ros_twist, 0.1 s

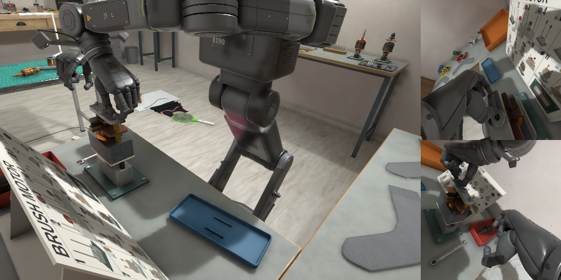R 436 -246 1021, 25 17 -95, 78 54 31, 33, tips 15 13 109, 15 80 110, 7 43 74, -10 40 66, -22 39 59. L 443 -24 1021, -1 0 -100, 10 -100 0, 2, tips 17 -33 107, 19 -56 108, 6 -43 74, -10 -40 66, -22 -39 60. Base. Camera 694 490 1303, -64 -56 -52, -69 72 6

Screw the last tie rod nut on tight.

right_twist: {linear: {x: 0.000, y: 0.000, z: 0.000}, angular: {x: 0.00, y: 0.00, z: 0.00}}
right_gripper: {position: 0.034}
right_thumb: {thumb_x: 0.000, thumb_y: 0.000, thumb_z: 0.000}
right_index: {index_x: 0.000, index_y: 0.000, index_z: 0.000}
right_middle: {middle_x: 0.000, middle_y: 0.000, middle_z: 0.000}
right_ring: {ring_x: 0.000, ring_y: 0.000, ring_z: 0.000}
right_little: {little_x: 0.000, little_y: 0.000, little_z: 0.000}
left_twist: {linear: {x: 0.000, y: 0.000, z: 0.000}, angular: {x: 0.00, y: 0.00, z: 0.00}}
left_gripper: {position: 0.001}
left_thumb: {thumb_x: 0.000, thumb_y: -0.032, thumb_z: -0.012}
left_index: {index_x: 0.000, index_y: -0.005, index_z: -0.016}
left_middle: {middle_x: 0.000, middle_y: 0.000, middle_z: 0.000}
left_ring: {ring_x: 0.000, ring_y: 0.000, ring_z: 0.000}
left_little: {little_x: 0.000, little_y: 0.000, little_z: 0.000}
cmd_vel: {linear: {x: 0.000, y: 0.000}, angular: {z: 0.00}}
